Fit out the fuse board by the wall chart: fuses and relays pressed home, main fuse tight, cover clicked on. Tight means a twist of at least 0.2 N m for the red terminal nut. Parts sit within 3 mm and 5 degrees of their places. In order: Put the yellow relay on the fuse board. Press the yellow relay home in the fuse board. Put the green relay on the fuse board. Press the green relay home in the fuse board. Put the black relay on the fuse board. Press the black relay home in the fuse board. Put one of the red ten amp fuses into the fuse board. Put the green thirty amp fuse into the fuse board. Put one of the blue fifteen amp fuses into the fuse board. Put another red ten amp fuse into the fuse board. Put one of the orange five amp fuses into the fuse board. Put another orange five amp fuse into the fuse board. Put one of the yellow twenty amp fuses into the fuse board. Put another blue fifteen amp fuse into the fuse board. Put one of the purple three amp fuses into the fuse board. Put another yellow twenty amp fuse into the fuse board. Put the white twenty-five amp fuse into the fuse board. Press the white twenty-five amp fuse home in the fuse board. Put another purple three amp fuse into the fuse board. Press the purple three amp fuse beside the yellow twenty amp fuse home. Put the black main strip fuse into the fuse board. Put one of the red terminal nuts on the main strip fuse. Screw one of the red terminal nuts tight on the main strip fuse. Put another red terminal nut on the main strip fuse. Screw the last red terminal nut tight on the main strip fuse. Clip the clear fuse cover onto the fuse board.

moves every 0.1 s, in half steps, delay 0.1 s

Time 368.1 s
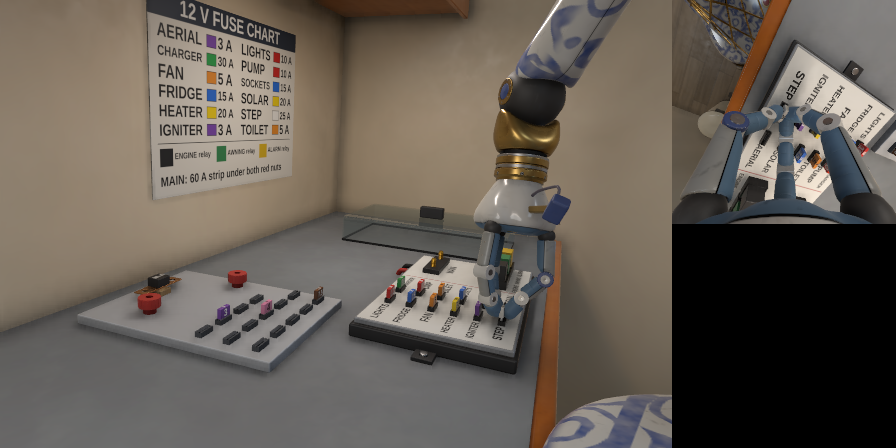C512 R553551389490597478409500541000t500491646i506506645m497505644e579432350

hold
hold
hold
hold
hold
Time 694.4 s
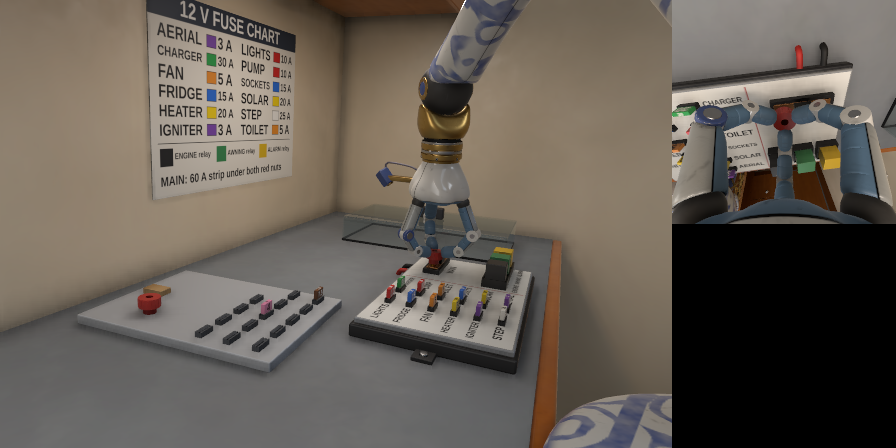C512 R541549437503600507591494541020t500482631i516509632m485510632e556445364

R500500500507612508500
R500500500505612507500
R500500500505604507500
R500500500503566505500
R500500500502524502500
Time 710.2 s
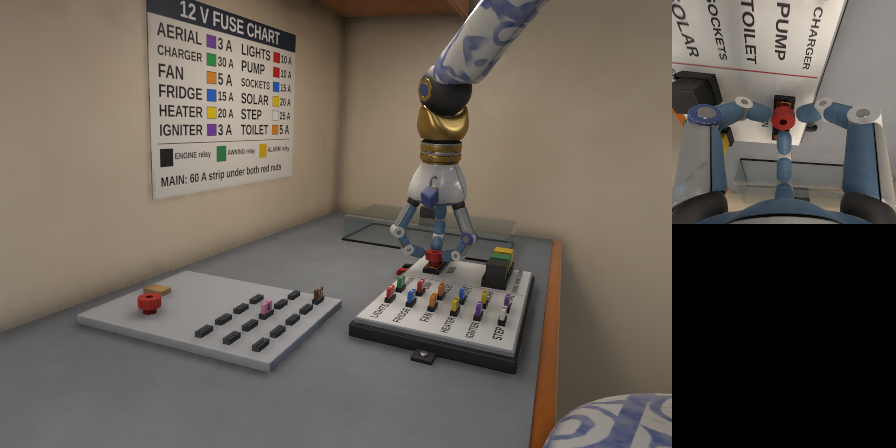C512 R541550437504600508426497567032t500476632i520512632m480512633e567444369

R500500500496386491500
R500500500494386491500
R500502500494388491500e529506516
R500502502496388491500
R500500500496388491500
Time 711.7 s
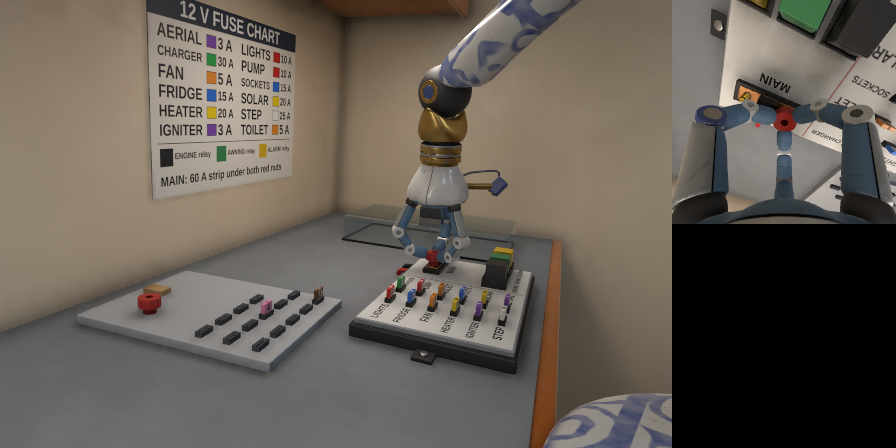C512 R541550437504600508440509421020t500482631i517509632m485509632e578445374

R500498500504614509500t500512493i482490487m518490486
R500498500504614511500
R500500500506614509500m518490485
R500500500506614509500
R498500500506612509500
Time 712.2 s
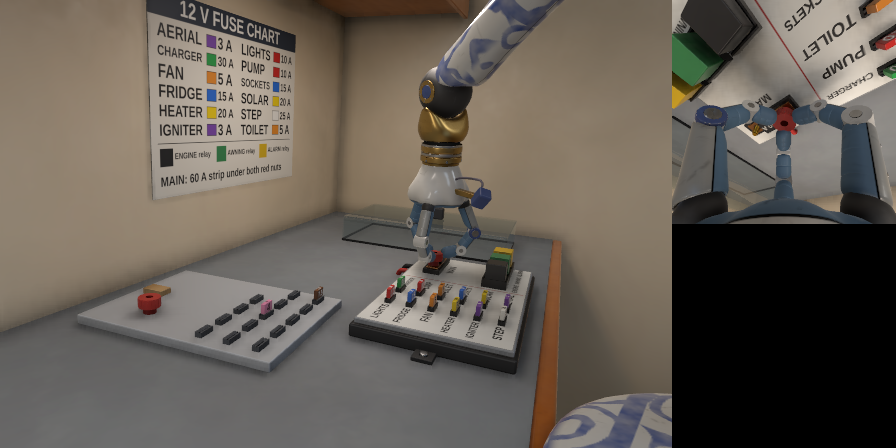C512 R542550437504600508401503514020t500482631i516510632m485508632e571444371

R498500500506612509500
R498500500506614509500
R498500500506614509500
R498500500506612509500
R498502502506612511500
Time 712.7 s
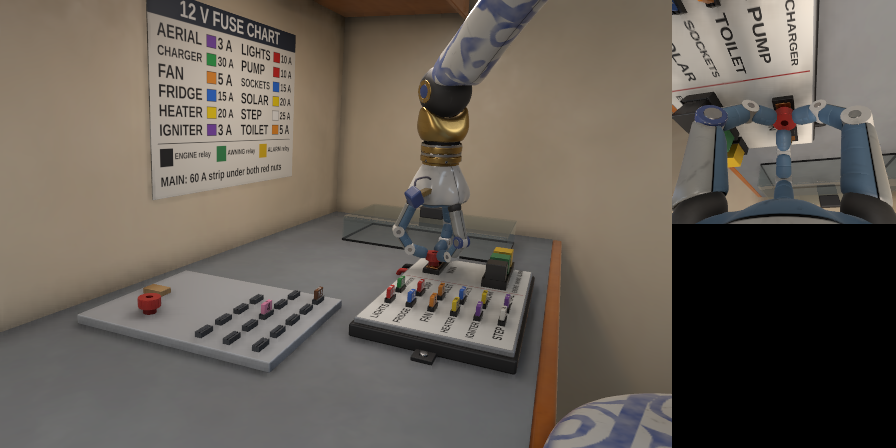C512 R542550437504600508464494593020t500482631i516510632m485508632e564444368

R498502502506614511500
R498502502506614509500
R498502502504614509500e479504492
R500502502506614509500
R500502502507612508500
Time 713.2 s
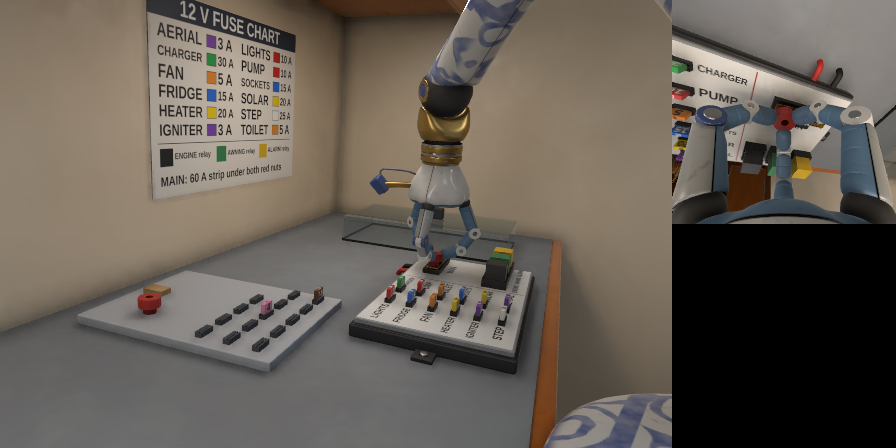C512 R541550437503600507563492577020t500482631i515510632m485508632e558445365

R500502500505612507500
R500502500504614509500
R500502500506614509500
R500502500507614508500
R500502500505614507500
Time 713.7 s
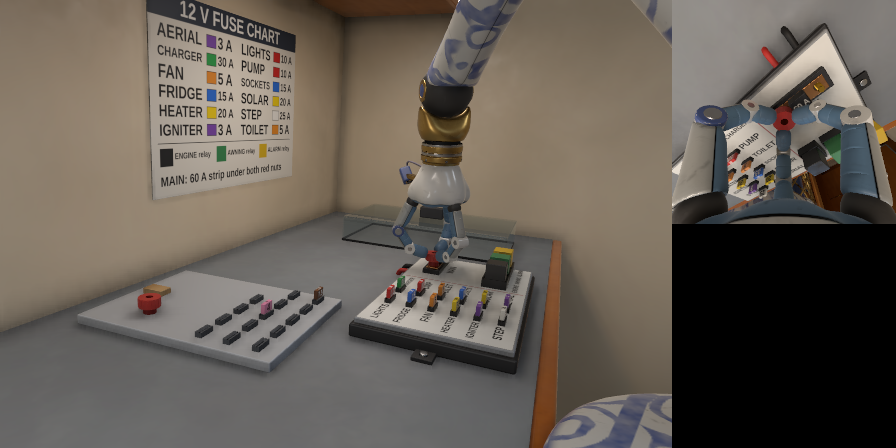C512 R541550436503600508598498482020t500482632i516509632m485508632e550447362

R500502500504612509500
R500502500506612509500
R500502500507606508500
R500502500503568505500
hold
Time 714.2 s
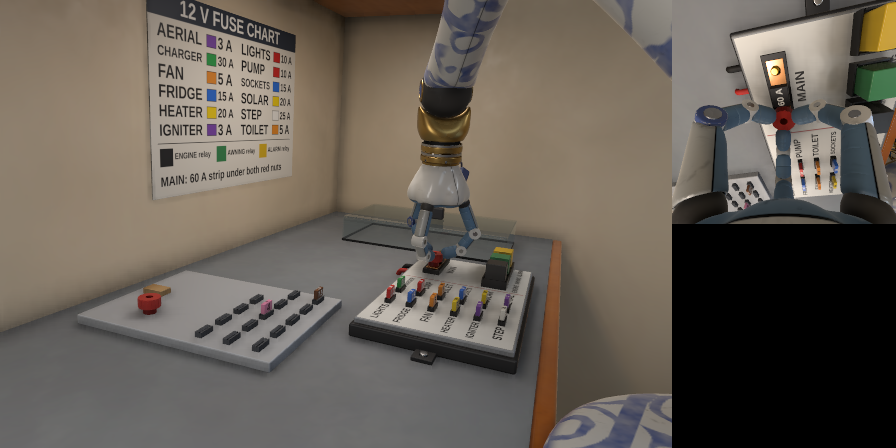C512 R541550437503600508535506407020t500482632i516509632m485508632e542451359

hold
hold
R502502500500500500500t500507496i490495494m510495494
R502502500500492498500t500501500i499500500m501500500
R502500500499452496500t500499500i501500500m499500500
R500498500495408493500t500498500i502501500m499501500
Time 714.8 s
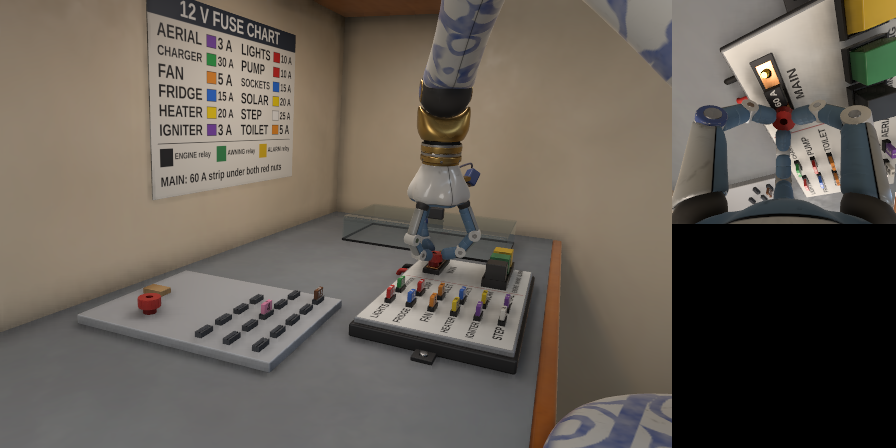C512 R541550437504600508526507404020t500482632i516509632m484508632e541452359

R500498500494388491500t500498500m499501500
R500500500496384491500t500497500i502501500m498502500
R500500500496384491500t500496500i504502500m496503500
R502498500496384491500m497503500
R500500500496384491500i502501500
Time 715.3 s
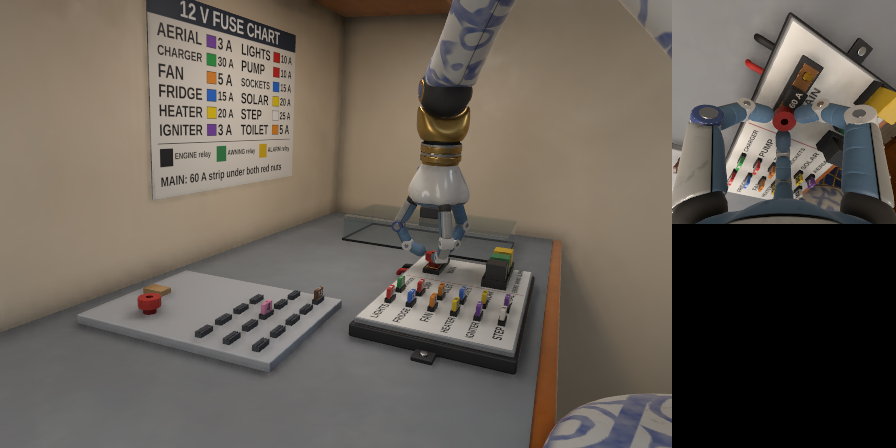C512 R541550437504600508594499467028t500477633i519511632m481510632e549448362

R500500500494384491500
R502500500494384491500
R502498502496384491500
R500498502496386491500
R500500500494386491500
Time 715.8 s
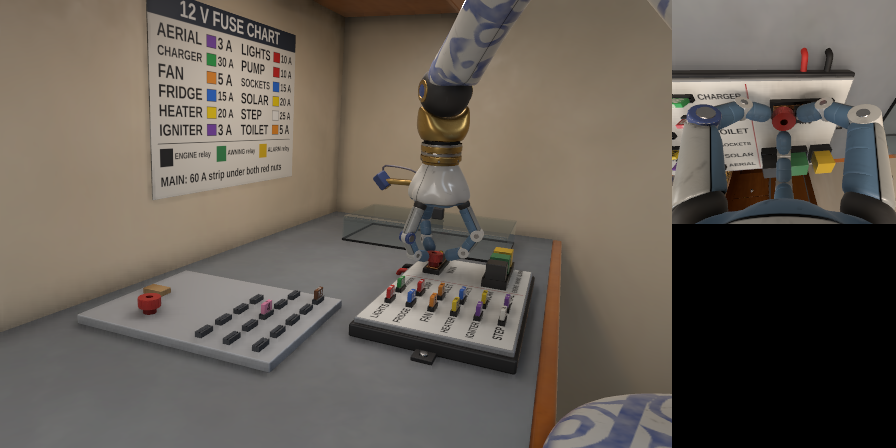C512 R542550437504600508573492568032t500476633i521512632m479512633e557445365

R500500500494384491500
R500500500496384491500
R500500500496384491500
R500500500494386491500
R500500500494386491500
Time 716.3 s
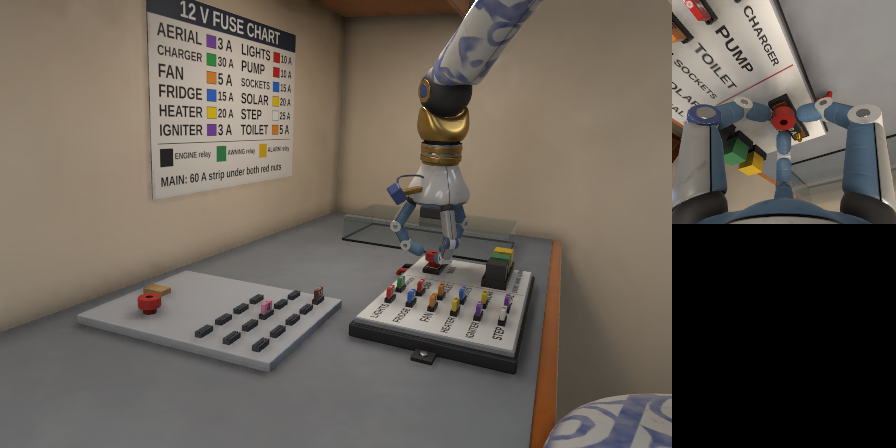C512 R541550437504600508474493596032t500476633i521512632m479512633e564444367

R500500500496384491500
R500500500496384491500
R500500500494384491500
R500500500494384491500
R500502500496386491500
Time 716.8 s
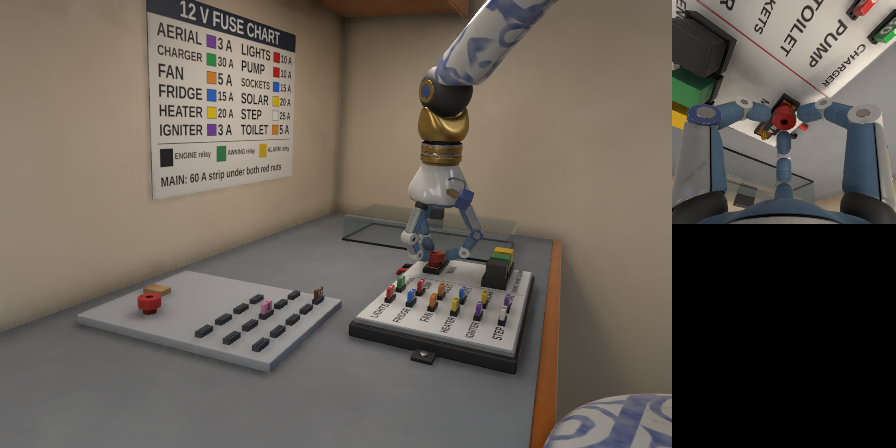C512 R541550437504600508403502523032t500476633i521512632m479512633e571444371

R500502500496386491500
R500502502496384491500t500504500i498499500m502499500
R500500502496384491500t500506500i496498500m504498500
R500500500496392491500t500506500m504498500e530508514
R500500500497430493500t500504500i496498500m504498500
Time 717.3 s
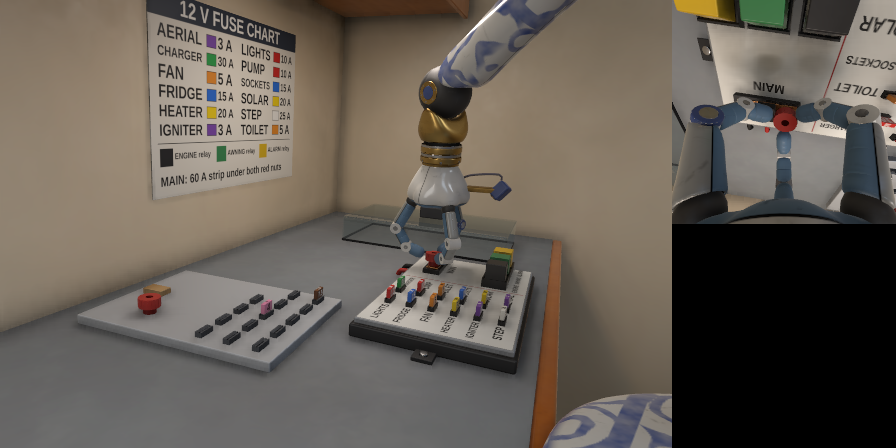C512 R541550437503600508434508425028t500479633i519511633m481511633e577445374

R502500500500472498500t500498500i500499500m504497500
R500500500500494500500t500500499i497497498m503498498
Rt500507495i490493493m510494493
Rt500510494i486491490m514493490
Rt500507495i489493492m511494492
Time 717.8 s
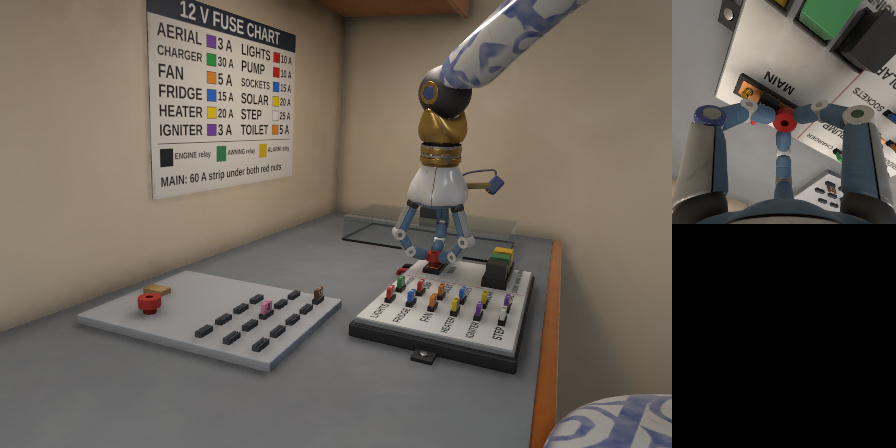C512 R541551437504600508462509408022t500481632i517510632m484509632e580446375

R500498500500508500500t500508495i487492491m513493490
R500498500501544504500t500507496i487493491m513493491
R500498500505584507500
R500498500504604509500t500508495i485494490m513491490
R500498500504608509500t500509494i483493488m514490488
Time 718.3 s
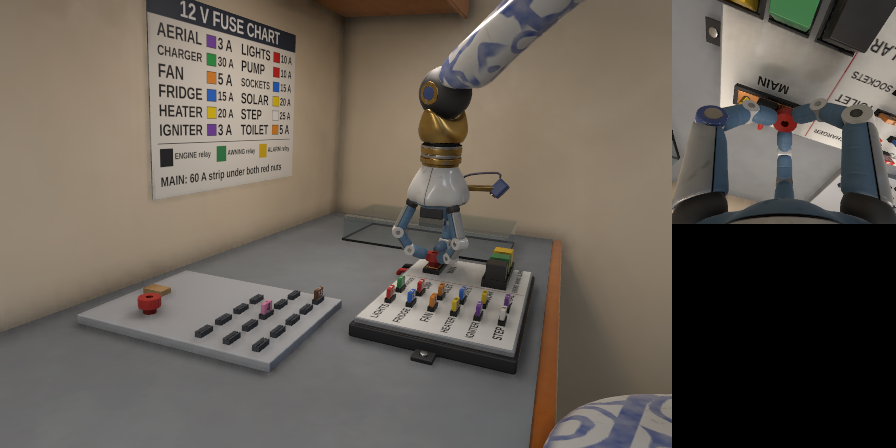C512 R541551437504600508435508425020t500483631i517509632m485509632e578446374

R500498500504608509500t500511494i481492487m516490487
R500498500504608509500t500511493i480492486m517489486
R500498500506608509500
R500500500507608508500
R498500500504608509500
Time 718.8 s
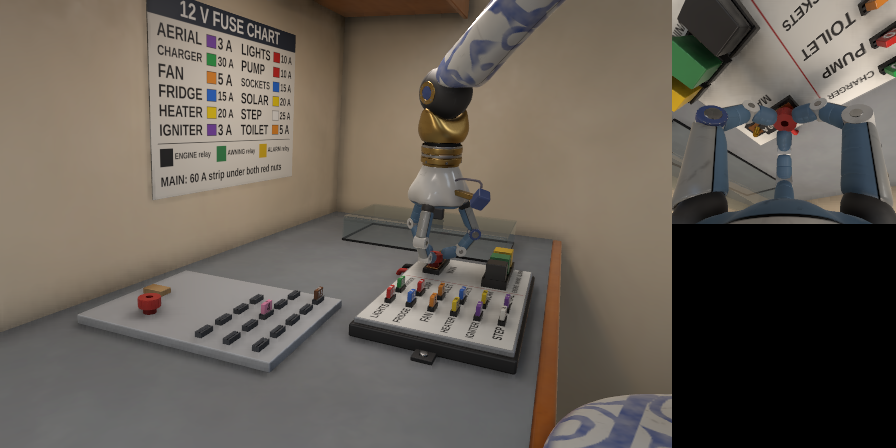C512 R542551437503600508401502516020t500483631i517508632m485509632e571445371

R498500500504608509500
R498500500506608509500
R498500502506608509500
R498500502506608509500
R498500502506608509500
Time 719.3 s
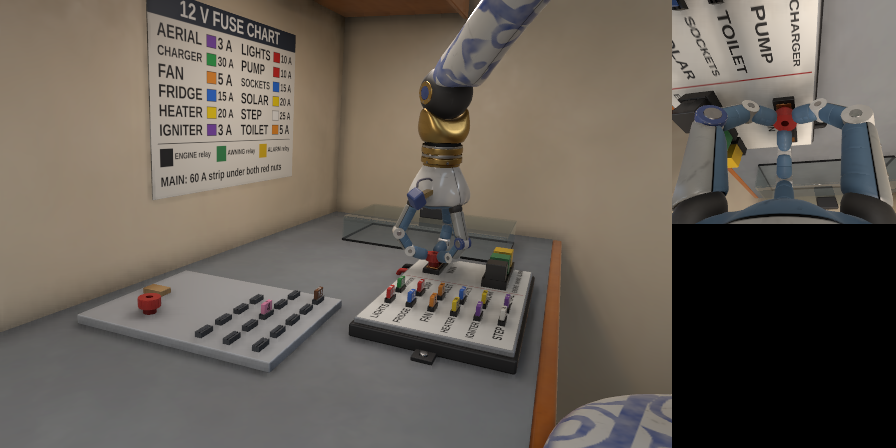C512 R542551437504600508461494592020t500483631i517509632m485509632e565444368

R500500502506608509500t500511494i480493485
R500500502504608509500
R500500502505608507500
R500500502507604508500
R500500502507592508500
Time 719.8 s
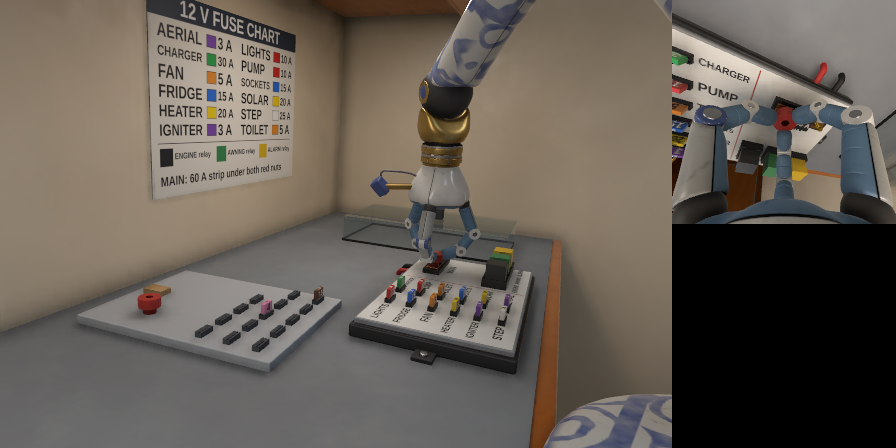C512 R541551436504600507557492582020t500482631i516510632m485509632e558445366

R500500502505576507500
R500500502503568505500
R502502502503566505500
R502502502503566505500
R502500502503568505500
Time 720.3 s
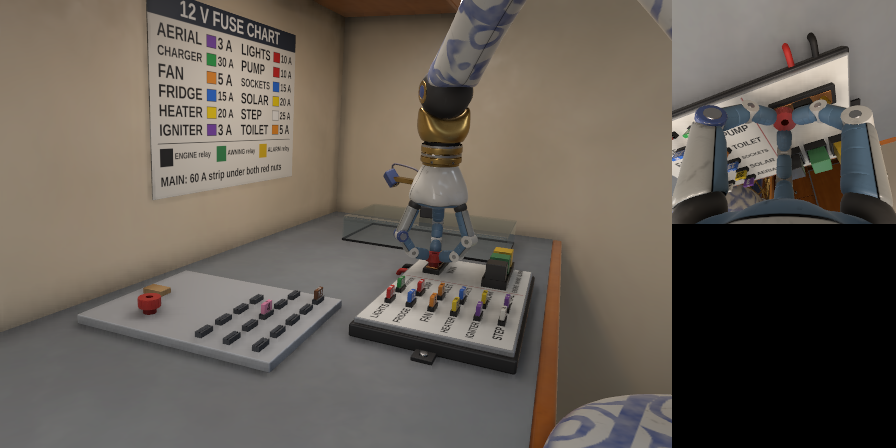C512 R541551436503600508597495523020t500482631i516510632m485509632e553446363

R502500502503568505500
R502502500503568505500
R502502500503568505500i480493485m516487485
R502502500503564505500e486506497
R502502500502550502500
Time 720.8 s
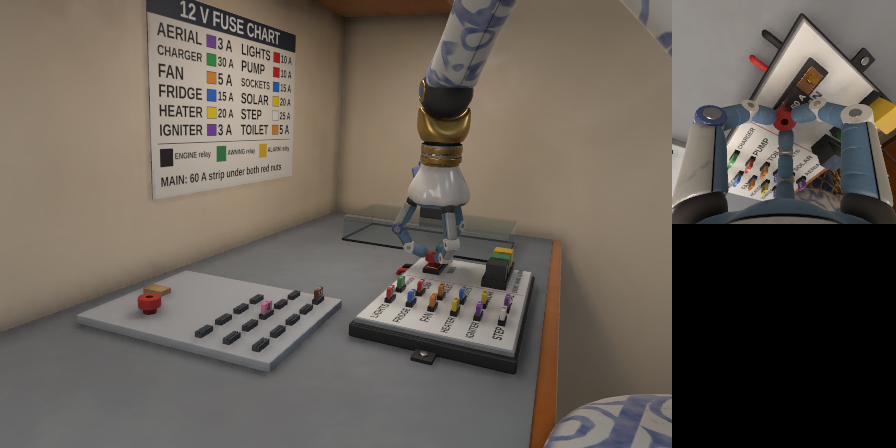C512 R541550436503600508592500461020t500482632i517507632m486511632e548448361

R502502502502534502500i477497485m513484486
R500500500500490500500
Ri477499484m513481485
hold
hold
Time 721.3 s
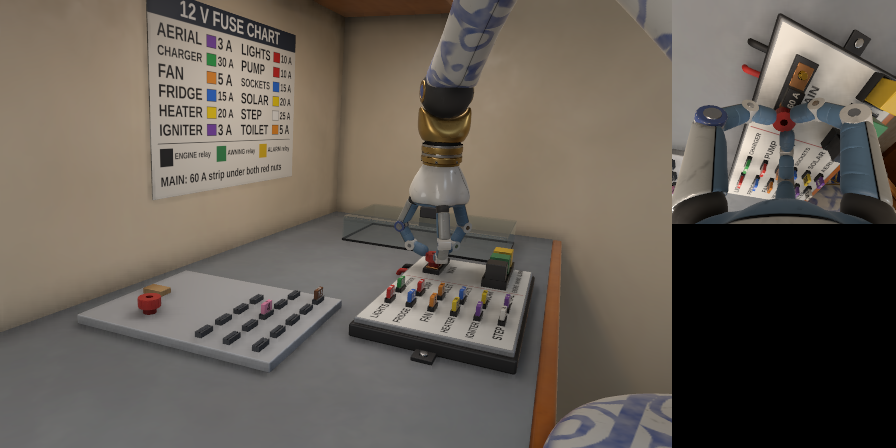C512 R541550437503600508586502448021t500482632i517507632m486512632e547448361

hold
R500500498500498500500t500508495i486497490m511488490
R500500498500494500500t500502499i496500498m503497498
R498500498500494498500t500499500i501500500m500501500
Rt500498500i501501500m499501500
